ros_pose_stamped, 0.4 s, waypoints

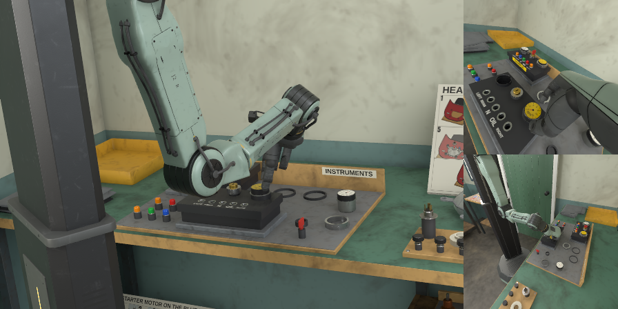R 480 267 125, -28 16 -95, 52 85 0, 32, tips 19 20 149, 19 91 150, 8 52 88, -13 48 78. Base. Camera -476 -1279 747, 47 83 -29, 85 -51 -9
pose: {position: {x: 0.4796, y: 0.2667, z: 0.1254}, orientation: {x: -0.268, y: -0.949, z: -0.042, w: 0.157}}
gripper: {position: 0.0322}
thumb: {thumb_x: 0.0192, thumb_y: 0.0204, thumb_z: 0.1487}
index: {index_x: 0.0193, index_y: 0.0915, index_z: 0.1499}
middle: {middle_x: 0.0079, middle_y: 0.0520, middle_z: 0.0875}
ring: {ring_x: -0.0132, ring_y: 0.0479, ring_z: 0.0779}
base: {forward: 0.0000, left: 0.0000, turn_left: 0.000}

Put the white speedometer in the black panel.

pose: {position: {x: 0.5334, y: 0.2287, z: 0.1281}, orientation: {x: -0.455, y: -0.887, z: -0.056, w: 0.059}}
gripper: {position: 0.0324}
thumb: {thumb_x: 0.0194, thumb_y: 0.0202, thumb_z: 0.1487}
index: {index_x: 0.0193, index_y: 0.0912, index_z: 0.1499}
middle: {middle_x: 0.0074, middle_y: 0.0528, middle_z: 0.0890}
ring: {ring_x: -0.0132, ring_y: 0.0488, ring_z: 0.0792}
